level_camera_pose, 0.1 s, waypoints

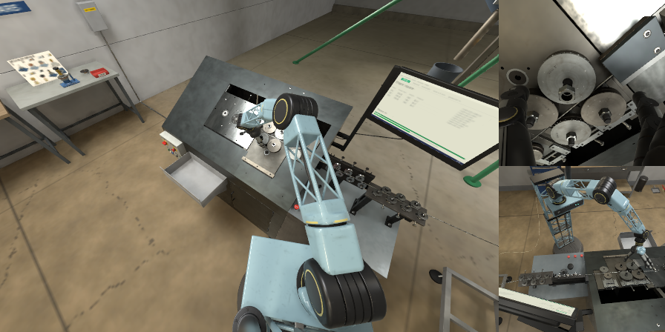R 81 833 931, 40 77 49, -19 -45 87, 152, tips 0 -92 176, 30 124 157, 0 90 178, -30 124 157. Base. Camera 1940, 0 80 61, 100 0 0
R520708483540577549481455587152t500500500i500500500m500500500r500500500 B500500500

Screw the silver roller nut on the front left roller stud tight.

R520705487533578554480450584151t500499500
